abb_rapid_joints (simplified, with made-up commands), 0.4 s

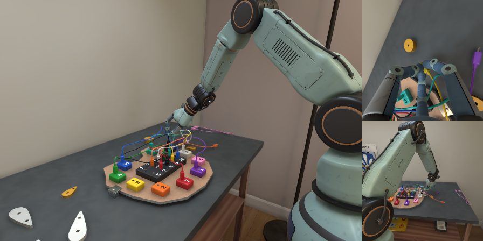R joints 23 34 102 91 25 63, 589 -171 820, 62 13 -77, -76 -16 -63, 2, tips 0 -5 143, 13 1 145, -8 3 144. Torso joints 189. Base. Camera 34 569 1143, 53 -80 -27, -83 -56 3
MoveAbsJ [23.5,33.9,101.8,91.1,24.5,62.9], v10, fine, tool0;
g_MoveTo 2.0;
Set_thumb [0.0,-5.5,143.2];
Set_index [12.8,1.3,145.4];
Set_middle [-8.3,2.5,143.6];
Set_torso [188.6];
Set_base [0.0,0.0,0.0];

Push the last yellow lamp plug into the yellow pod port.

MoveAbsJ [29.1,29.0,102.9,69.0,27.5,72.0], v300, fine, tool0;
g_MoveTo 16.4;
Set_thumb [0.0,11.1,132.1];
Set_index [-17.2,-9.8,124.4];
Set_middle [16.2,-9.5,125.0];
